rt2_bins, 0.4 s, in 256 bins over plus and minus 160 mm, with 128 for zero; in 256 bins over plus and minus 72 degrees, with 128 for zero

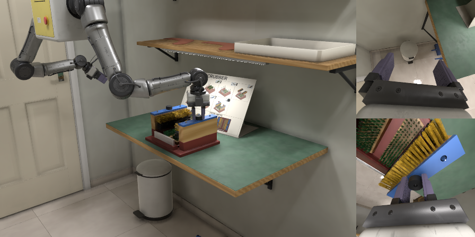R 358 -557 156, 0 0 -100, 83 -56 0, 29. L 318 287 205, 72 -26 -65, -34 -94 0, 92. Base. Camera -617 -1698 638, 57 76 -31, 79 -61 -3

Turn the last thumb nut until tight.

0 128 128 128 128 128 47 202 128 128 128 128 128 128 6 128 128 128
